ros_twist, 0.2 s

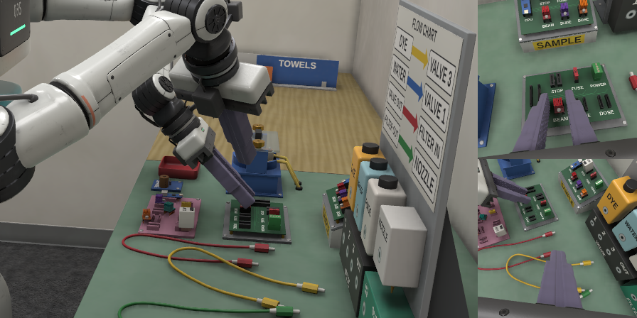R 517 -193 1065, 33 47 -82, 83 -56 1, 0. L 548 70 895, 70 -6 -71, -8 -100 0, 25. Base. Camera 430 -1187 1380, 7 95 -31, 100 -5 7

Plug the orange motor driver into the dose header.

right_twist: {linear: {x: 0.000, y: 0.000, z: 0.000}, angular: {x: 0.00, y: 0.00, z: 0.00}}
right_gripper: {position: 0.000}
left_twist: {linear: {x: -0.001, y: 0.001, z: 0.008}, angular: {x: 0.00, y: 0.00, z: 0.00}}
left_gripper: {position: 0.025}
cmd_vel: {linear: {x: 0.000, y: 0.000}, angular: {z: 0.00}}
